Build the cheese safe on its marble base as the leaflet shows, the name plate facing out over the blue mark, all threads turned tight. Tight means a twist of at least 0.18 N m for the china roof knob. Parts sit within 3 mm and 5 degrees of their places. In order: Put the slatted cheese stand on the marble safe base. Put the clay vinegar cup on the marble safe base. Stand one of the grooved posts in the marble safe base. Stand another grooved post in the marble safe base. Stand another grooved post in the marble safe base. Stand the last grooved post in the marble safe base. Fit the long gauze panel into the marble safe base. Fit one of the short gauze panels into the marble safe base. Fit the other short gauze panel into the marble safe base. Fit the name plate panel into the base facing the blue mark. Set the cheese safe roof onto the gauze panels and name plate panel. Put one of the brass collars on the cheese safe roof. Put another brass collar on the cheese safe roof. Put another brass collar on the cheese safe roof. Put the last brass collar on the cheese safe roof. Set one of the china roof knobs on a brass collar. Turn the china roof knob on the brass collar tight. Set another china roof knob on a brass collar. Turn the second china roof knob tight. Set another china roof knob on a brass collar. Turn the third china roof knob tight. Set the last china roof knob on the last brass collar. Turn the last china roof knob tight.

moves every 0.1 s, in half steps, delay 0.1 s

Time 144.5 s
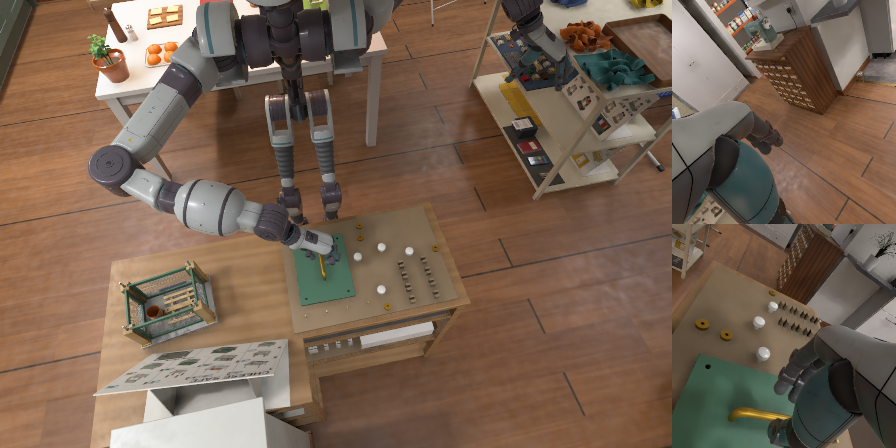C559 R480780392500600499599500486030t521533653i533583654m509584654e346704423 L648703496500600500404500528119t522514652i530370654m506370654e592645617

hold
R500520500
R500540500
R498554501
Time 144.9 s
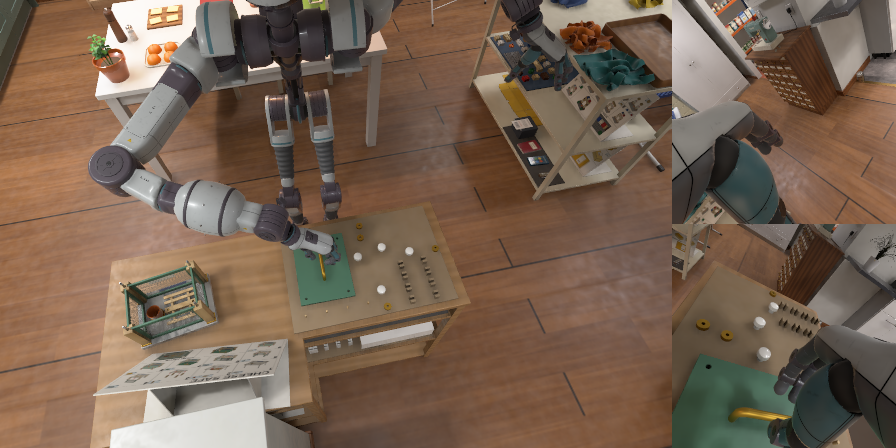C559 R480782392500600499599500486030t521533653i533583654m509584654e346705424 L647703496500600500404500528119t522514652i530370654m506370654e592645617

R497552499
R500542500
R500530500
R500516500
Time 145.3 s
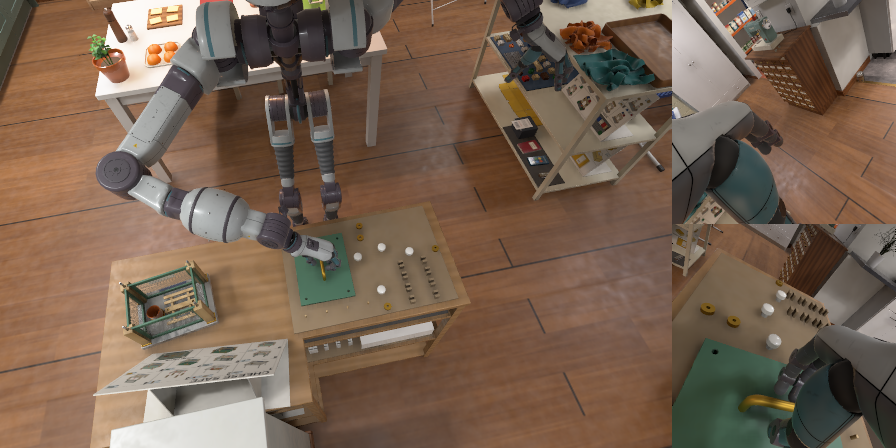C559 R480792392500600499599500486030t521533653i533583654m509584654e347711424 L647703496500600500404500528119t522514652i530370654m506370654e592645617

hold
hold
hold
Rt500504500i501498500m500497500
Rt500505500i501497500m500496500
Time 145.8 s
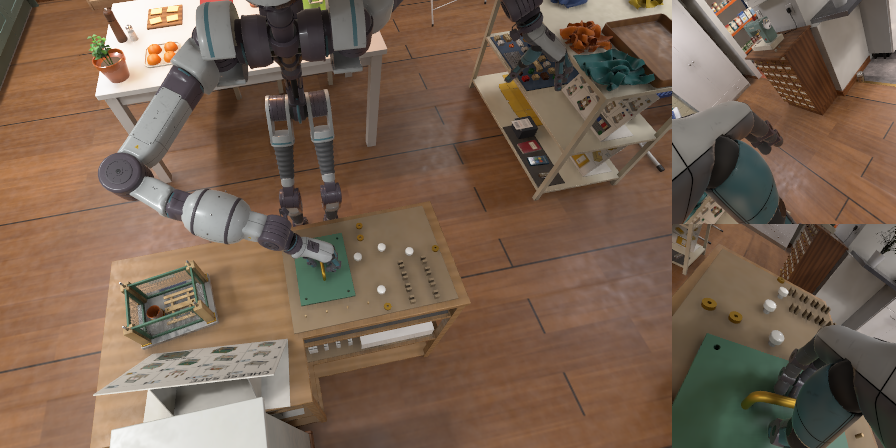C559 R480794392500600499599500486030t521533653i533583654m509584654e347712425 L648703496500600500404500528119t522514652i530370654m506370654e592645617

Rt500505500i500497500
Rt500504500i500496500m500496500
Rt500504500m500496500
Rt500504500i500496500m500496500
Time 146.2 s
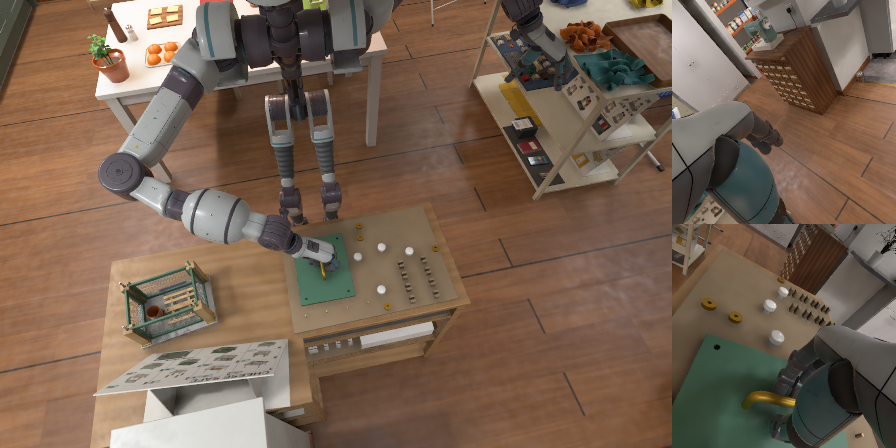C559 R480794392500600499599500486019t522539653i534579654m509579654e347712425 L648703496500600500404500528119t522514652i530370654m506370654e592645617

Rt500504500i500496500m500496500
Rt500504500m500496500
Rt500504500i500496500m500496500
Rt499504500i500496500m500496500
